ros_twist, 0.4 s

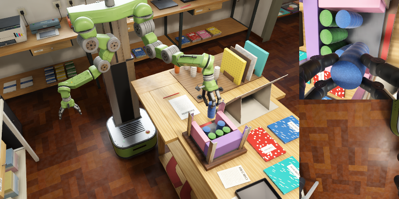R 129 -473 806, 2 -14 -99, 0 99 -14, 126, tips 18 -74 147, 18 74 147, -18 74 147, -18 -74 147. L 746 327 1116, 43 -1 -90, -90 -4 -43, 28, tips 19 22 147, 18 -22 146, -18 -21 147, -18 21 146. Base. Camera 1455 -315 2070, -67 25 -70, 40 92 -6

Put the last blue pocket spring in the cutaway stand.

right_twist: {linear: {x: 0.000, y: 0.000, z: 0.000}, angular: {x: 0.00, y: 0.00, z: 0.00}}
right_gripper: {position: 0.126}
right_thumb: {thumb_x: 0.000, thumb_y: 0.000, thumb_z: 0.000}
right_index: {index_x: 0.000, index_y: 0.000, index_z: 0.000}
right_middle: {middle_x: 0.000, middle_y: 0.000, middle_z: 0.000}
right_ring: {ring_x: 0.000, ring_y: 0.000, ring_z: 0.000}
left_twist: {linear: {x: 0.079, y: -0.045, z: 0.000}, angular: {x: 0.05, y: -0.05, z: -0.07}}
left_gripper: {position: 0.013}
left_thumb: {thumb_x: 0.000, thumb_y: 0.000, thumb_z: 0.000}
left_index: {index_x: 0.000, index_y: 0.000, index_z: 0.000}
left_middle: {middle_x: 0.000, middle_y: 0.000, middle_z: 0.000}
left_ring: {ring_x: 0.000, ring_y: -0.001, ring_z: 0.002}
cmd_vel: {linear: {x: 0.000, y: 0.000}, angular: {z: 0.000}}
